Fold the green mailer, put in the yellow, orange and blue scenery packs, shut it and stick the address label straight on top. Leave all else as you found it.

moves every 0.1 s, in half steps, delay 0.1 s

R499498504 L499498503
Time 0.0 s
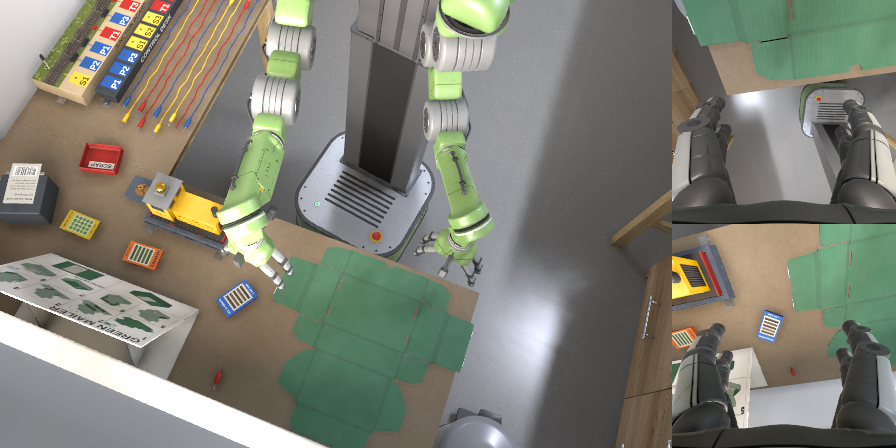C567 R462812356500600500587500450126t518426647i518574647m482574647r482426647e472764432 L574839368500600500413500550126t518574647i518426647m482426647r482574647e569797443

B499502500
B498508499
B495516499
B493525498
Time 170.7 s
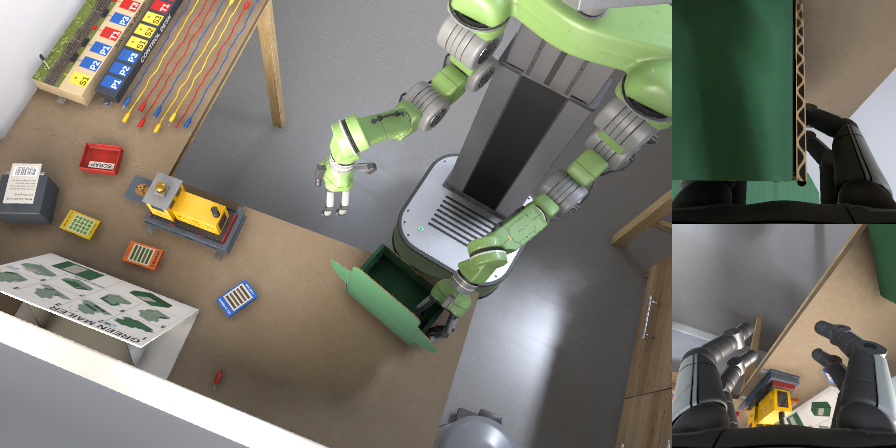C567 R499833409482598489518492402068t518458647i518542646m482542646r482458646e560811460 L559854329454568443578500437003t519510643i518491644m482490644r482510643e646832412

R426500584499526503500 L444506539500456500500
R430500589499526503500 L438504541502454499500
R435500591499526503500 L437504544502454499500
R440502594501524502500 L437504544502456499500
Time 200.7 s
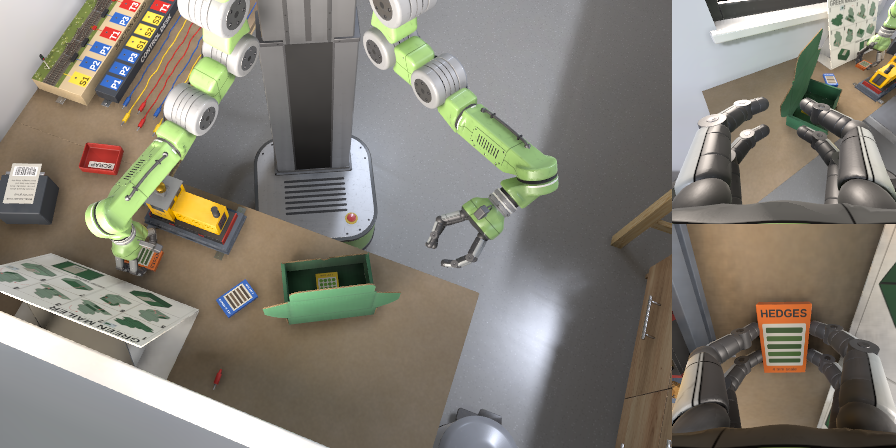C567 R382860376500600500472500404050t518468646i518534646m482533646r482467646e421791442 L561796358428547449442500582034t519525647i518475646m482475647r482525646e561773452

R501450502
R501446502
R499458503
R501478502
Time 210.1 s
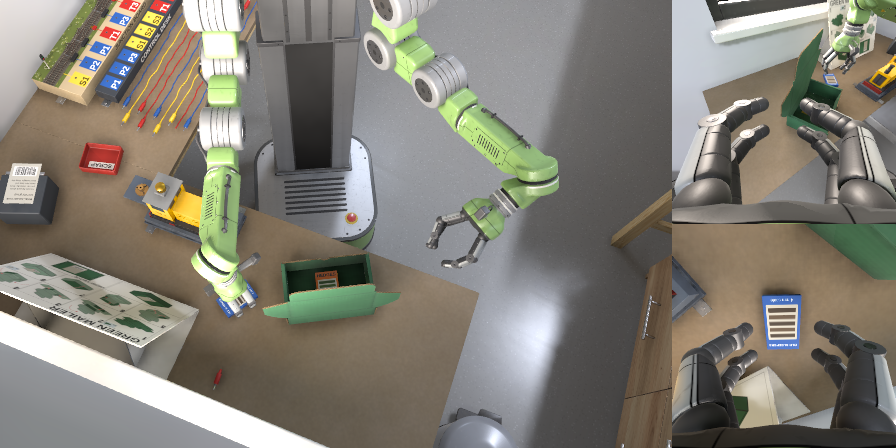C567 R444847348500600500562500422068t518458646i518542646m482542647r482458647e441784425 L562796358428547449442500582034t519525647i518475646m482475647r482525646e561772452

R500552506500502500500
R501542502
R501536502
R499530503
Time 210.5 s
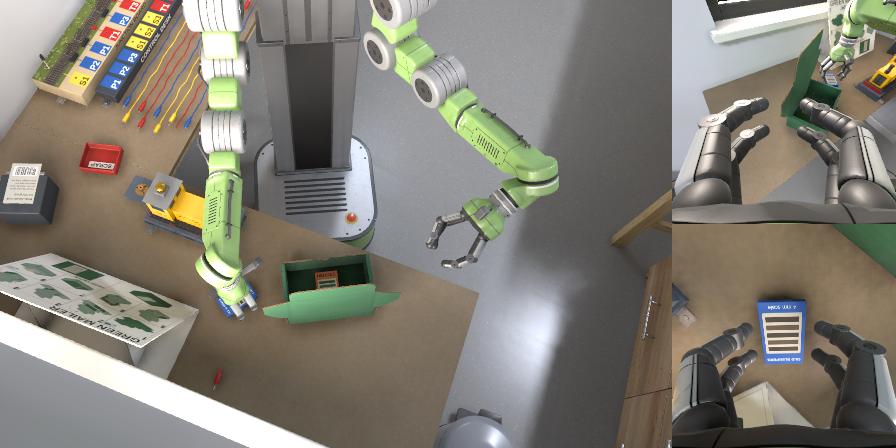C567 R445856349500600501562500421068t518458646i518542646m482542647r482458647e442788426 L561796358428547449442500582034t519525647i518475646m482475647r482525646e561772452

R499518503
R499506503
hold
hold
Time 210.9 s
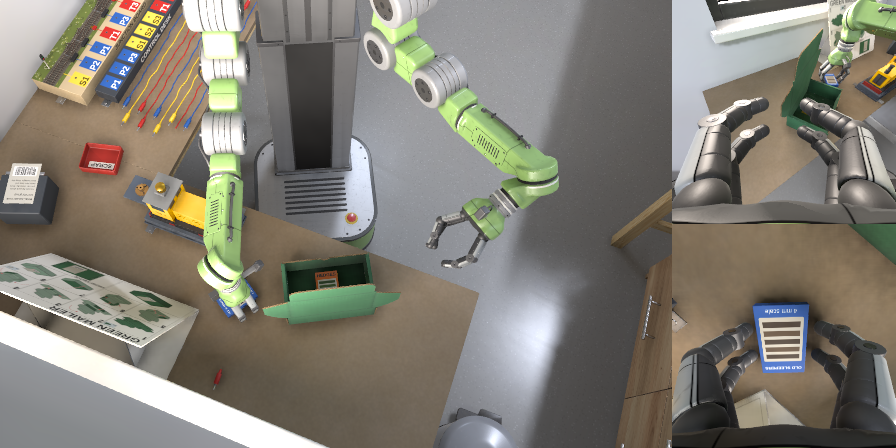C567 R445860349500600500562500421068t518458646i518542646m482542647r482458647e442789425 L561796358428547449442500582034t519525647i518475646m482475647r482525646e561772452

Rt500503500i500497500m500497500r500503500
Rt500505500i500495500m500495500r500505500
Rt500505500i500495500
Rt500505500i500495500m500495500r500505500
Rt500505500i500495500m500495500r500505500
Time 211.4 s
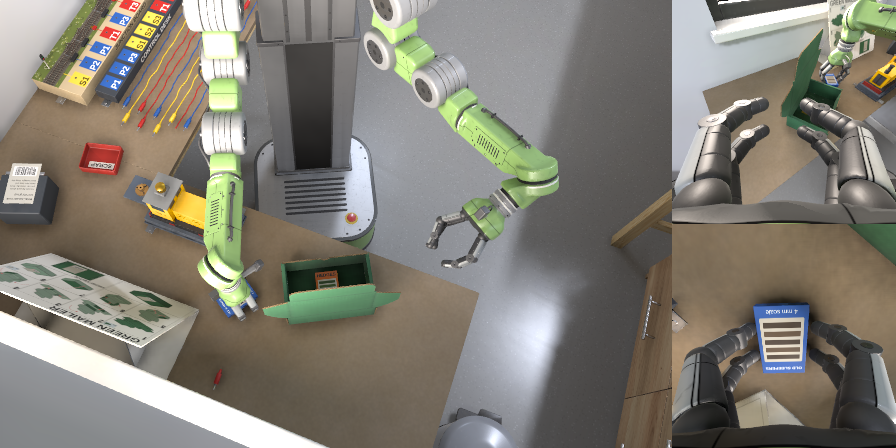C567 R445860349500600500562500421058t518463647i518537646m482538647r482462647e442789426 L561796358428547449442500582034t519525647i518475646m482475647r482525646e561772452

Rt500505500i500495500m500495500r500505500
Rt500501500i500500501m500495500r500505500
Rt500499500m500495500r500505500
Rt500502500i500497500m500497500r500503500
Rt500508498i500490498m500492498r500509498
Rt500513498i500484497m500485497r500515497
Rt500513497i500482496m500482496r500518496
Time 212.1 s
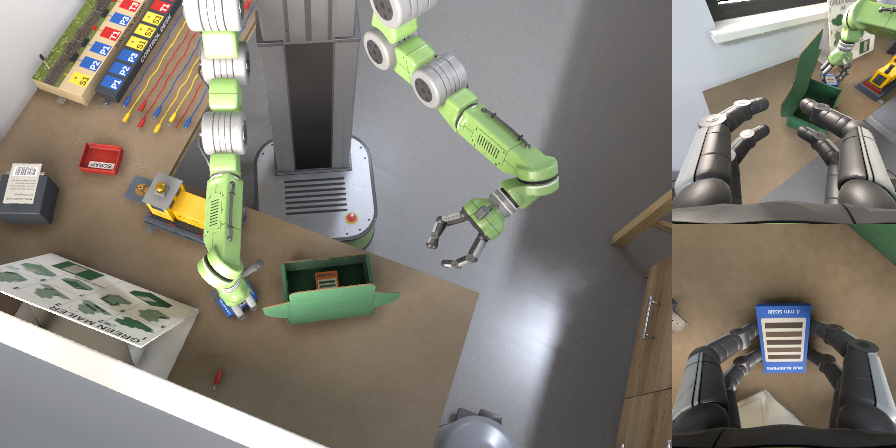C567 R445860349500600500562500421051t518467646i518534647m482534647r482466647e442789426 L561796358428547449442500582034t519525647i518475646m482475647r482525646e561772452

Ri500482496
hold
R499496503
R499478503
R498458501
R498444501
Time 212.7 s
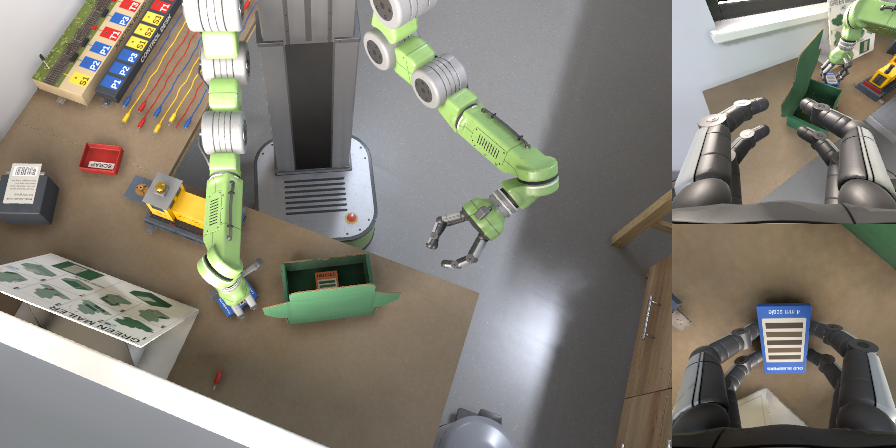C567 R445859349500600500562500421050t518468646i518534646m482533646r482467646e442789426 L561796358428547449442500582034t519525647i518475646m482475647r482525646e561772452

R499448503
R501466502
hold
hold
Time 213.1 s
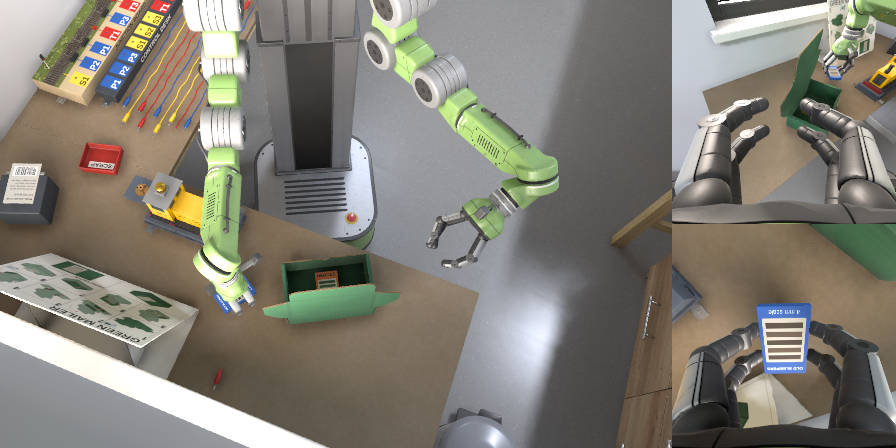C567 R445849349500600500562500421050t518468646i518534646m482533646r482467646e442785426 L561796358428547449442500582034t519525647i518475646m482475647r482525646e561772452

hold
hold
R499452504500496500500
R505412509498490501500
